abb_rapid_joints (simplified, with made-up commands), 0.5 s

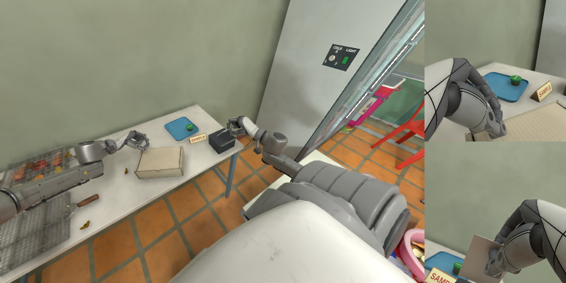R joints -28 45 8 116 -29 5 86, 486 -457 178, 75 26 -61, 64 -6 77, 0, tips 19 45 122, 19 58 124, 7 47 72, -11 45 64. L joints 73 28 -100 64 14 23 108, 705 -106 113, -26 -62 -74, -72 63 -27, 0, tips 18 -42 122, 20 -55 123, 7 -47 74, -11 -45 66. Torso joints 747. Base. Head -39 46. Camera 116 -53 647, 54 -44 -72, -63 -78 0
T_ROB_R: MoveAbsJ [-27.9,44.6,8.1,116.0,-29.2,5.3,86.3], v10, fine, tool0;
T_ROB_R: g_MoveTo 0.0;
T_ROB_R: Set_thumb [18.7,44.6,121.6];
T_ROB_R: Set_index [19.4,57.8,123.6];
T_ROB_R: Set_middle [6.7,47.4,71.9];
T_ROB_R: Set_ring [-10.8,45.3,63.6];
T_ROB_L: MoveAbsJ [73.1,28.3,-99.9,63.8,14.2,22.7,107.8], v10, fine, tool0;
T_ROB_L: g_MoveTo 0.0;
T_ROB_L: Set_thumb [18.3,-42.3,122.1];
T_ROB_L: Set_index [20.2,-55.4,123.2];
T_ROB_L: Set_middle [7.2,-46.9,73.9];
T_ROB_L: Set_ring [-10.5,-44.7,65.8];
Set_torso [746.8];
Set_base [0.0,0.0,0.0];
Set_head [-39.0,45.8];

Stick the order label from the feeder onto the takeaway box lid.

T_ROB_R: MoveAbsJ [-14.7,49.2,-13.1,123.9,-37.6,-26.1,91.6], v300, fine, tool0;
T_ROB_R: Set_thumb [18.8,50.3,119.9];
T_ROB_R: Set_index [20.4,53.9,121.5];
T_ROB_R: Set_middle [6.8,48.3,68.5];
T_ROB_R: Set_ring [-10.9,46.3,61.9];
T_ROB_L: MoveAbsJ [73.0,28.4,-99.9,63.9,14.2,22.6,107.8], v10, fine, tool0;
T_ROB_L: Set_thumb [18.4,-43.7,120.9];
T_ROB_L: Set_index [20.0,-53.0,121.7];
T_ROB_L: Set_middle [7.2,-46.9,74.1];
T_ROB_L: Set_ring [-10.5,-44.2,66.2];
Set_base [0.0,0.1,0.0];
Set_head [-38.8,45.7];
